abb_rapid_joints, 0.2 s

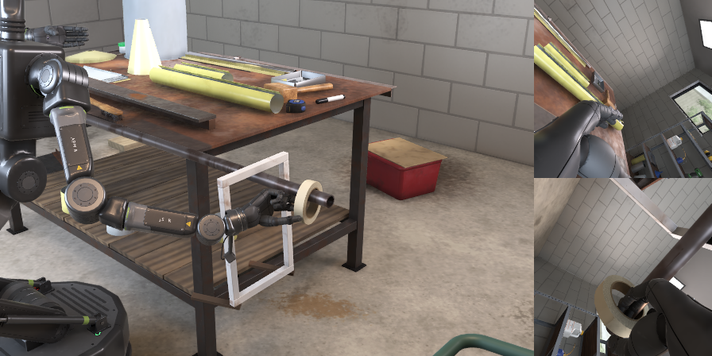R joints -16 35 42 71 6 29 -45, 329 -773 751, 42 -90 7, 88 43 22, 27, tips 15 26 124, 24 68 125, 6 68 125, -10 40 66, -21 39 59. L joints 30 26 41 128 97 -86 76, 392 266 1088, 8 -99 8, -100 -7 7, 96, tips 15 12 123, 21 -106 124, 4 -106 125, -13 -107 122, -28 -104 102. Torso joints 182. Camera -768 -1637 1410, 70 61 -38, 66 -75 -1
T_ROB_R: MoveAbsJ [-15.9,35.0,41.6,70.9,5.9,29.3,-44.9], vmax, fine, tool0;
T_ROB_R: g_MoveTo 26.6;
T_ROB_R: Set_thumb [15.4,26.0,124.3];
T_ROB_R: Set_index [23.9,67.6,125.0];
T_ROB_R: Set_middle [6.3,67.7,125.4];
T_ROB_R: Set_ring [-9.9,40.0,65.8];
T_ROB_R: Set_little [-21.2,39.3,59.2];
T_ROB_L: MoveAbsJ [30.1,26.3,40.5,127.7,97.3,-86.1,75.8], vmax, fine, tool0;
T_ROB_L: g_MoveTo 96.0;
T_ROB_L: Set_thumb [15.0,12.0,123.1];
T_ROB_L: Set_index [21.1,-105.7,124.2];
T_ROB_L: Set_middle [4.0,-106.2,125.3];
T_ROB_L: Set_ring [-12.6,-106.9,121.5];
T_ROB_L: Set_little [-28.1,-104.4,102.2];
Set_torso [181.6];

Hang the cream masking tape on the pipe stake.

T_ROB_R: MoveAbsJ [-16.4,34.4,41.9,72.1,5.9,28.8,-45.1], vmax, fine, tool0;
T_ROB_R: g_MoveTo 26.9;
T_ROB_R: Set_thumb [15.6,25.3,124.3];
T_ROB_R: Set_middle [6.3,67.5,125.4];
T_ROB_R: Set_little [-20.9,39.4,59.0];
